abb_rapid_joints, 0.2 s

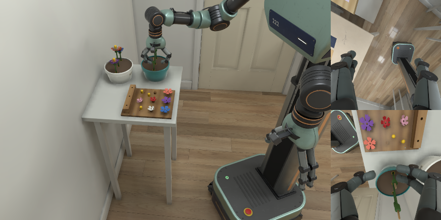R joints 11 36 97 37 -106 31, 462 -424 156, 1 0 -100, 89 -45 1, 40, tips 0 -29 130, 12 28 131, -12 28 131. L joints -14 120 130 -76 61 -50, 371 360 337, 0 0 -100, 0 -100 0, 126, tips 0 75 145, 12 -74 147, -12 -74 147. Torso joints 844. Base. Camera 794 662 931, -23 -68 -69, -94 34 -2
T_ROB_R: MoveAbsJ [10.8,36.3,96.8,37.1,-105.8,30.8], vmax, fine, tool0;
T_ROB_R: g_MoveTo 40.1;
T_ROB_R: Set_thumb [0.0,-29.1,129.6];
T_ROB_R: Set_index [11.5,28.2,130.7];
T_ROB_R: Set_middle [-11.5,28.0,130.9];
T_ROB_L: MoveAbsJ [-13.8,119.5,129.9,-75.8,60.6,-50.2], vmax, fine, tool0;
T_ROB_L: g_MoveTo 126.1;
T_ROB_L: Set_thumb [0.0,75.1,145.4];
T_ROB_L: Set_index [11.5,-74.1,146.5];
T_ROB_L: Set_middle [-11.5,-74.1,146.5];
Set_torso [844.4];
Set_base [0.0,0.0,0.0];

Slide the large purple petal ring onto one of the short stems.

T_ROB_R: MoveAbsJ [11.0,26.8,98.8,27.8,-108.8,30.9], vmax, fine, tool0;
T_ROB_R: g_MoveTo 41.6;
T_ROB_R: Set_thumb [0.0,-29.8,129.6];
T_ROB_R: Set_index [11.5,28.9,130.6];
T_ROB_R: Set_middle [-11.5,28.8,130.8];
T_ROB_L: MoveAbsJ [-13.7,119.3,130.0,-75.9,60.8,-50.1], vmax, fine, tool0;
Set_base [-0.1,0.0,0.0];
